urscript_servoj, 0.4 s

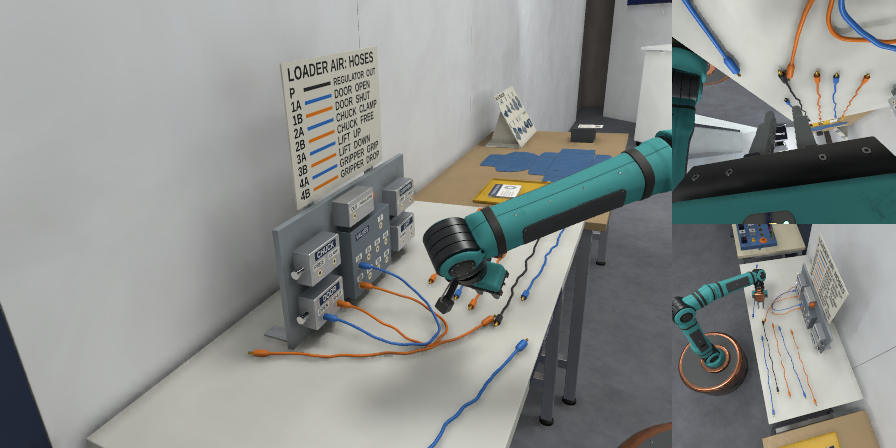R joints -45 2 106 -33 102 133, 505 268 117, 5 -70 -71, 100 7 0, 24. Camera 63 1135 650, 66 -66 -36, -73 -68 -8
servoj([-0.7775, 0.0418, 1.8573, -0.5823, 1.7742, 2.3200])
rq_move(199)

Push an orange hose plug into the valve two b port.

servoj([-0.7244, 0.0934, 1.8367, -0.4708, 1.8439, 2.4934])
